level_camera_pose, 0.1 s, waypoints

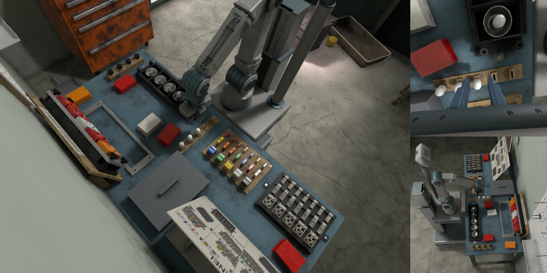R -2 788 493, 0 100 1, 78 -1 63, 32. Base. Camera 873, 4 88 47, 100 -5 0
R499697373500600501578499563032 B500500500

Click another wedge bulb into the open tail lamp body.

R502698367500600501577499564032
